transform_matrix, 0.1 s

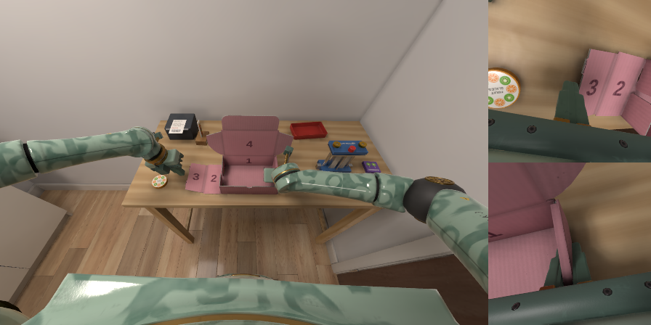R 503 -108 844, 61 1 -79, 2 -100 1, 9. L 480 259 865, 15 -26 -96, 2 -96 26, 0. Base. Head 2 53. Camera 125 3 1410, 60 2 -80, 4 -100 0
right matrix: 0.792 0.019 0.610 0.503 0.019 -1.000 0.006 -0.108 0.610 0.006 -0.792 0.844; gripper: 0.009
left matrix: 0.989 0.019 0.147 0.480 0.056 -0.965 -0.257 0.259 0.137 0.262 -0.955 0.865; gripper: 0.000
base: 0.000 0.000 0.000
head: 0.036 0.925

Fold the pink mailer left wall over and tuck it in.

right matrix: 0.787 0.018 0.617 0.503 0.019 -1.000 0.005 -0.108 0.617 0.008 -0.787 0.843; gripper: 0.000
left matrix: 0.988 0.023 0.150 0.483 0.068 -0.951 -0.301 0.261 0.135 0.308 -0.942 0.848
